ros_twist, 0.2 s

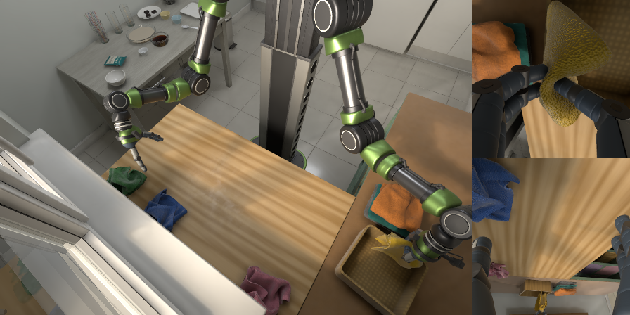R 600 -237 1013, -14 38 -91, -93 -36 0, 126, tips 0 -76 146, 12 74 147, -12 74 147. L 401 714 997, -26 3 -96, 95 -13 -27, 6, tips 0 11 143, 12 -11 145, -12 -13 146. Base. Camera 820 407 1833, -40 -35 -85, -57 82 -7

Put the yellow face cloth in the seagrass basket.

right_twist: {linear: {x: 0.000, y: 0.000, z: 0.000}, angular: {x: 0.00, y: 0.00, z: 0.00}}
right_gripper: {position: 0.126}
right_thumb: {thumb_x: 0.000, thumb_y: 0.000, thumb_z: 0.000}
right_index: {index_x: 0.000, index_y: 0.000, index_z: 0.000}
right_middle: {middle_x: 0.000, middle_y: 0.000, middle_z: 0.000}
left_twist: {linear: {x: -0.031, y: 0.005, z: -0.059}, angular: {x: 0.01, y: 0.12, z: 0.00}}
left_gripper: {position: 0.000}
left_thumb: {thumb_x: 0.000, thumb_y: 0.000, thumb_z: 0.000}
left_index: {index_x: 0.000, index_y: 0.006, index_z: -0.001}
left_middle: {middle_x: 0.000, middle_y: 0.000, middle_z: 0.000}
cmd_vel: {linear: {x: 0.000, y: 0.000}, angular: {z: 0.00}}
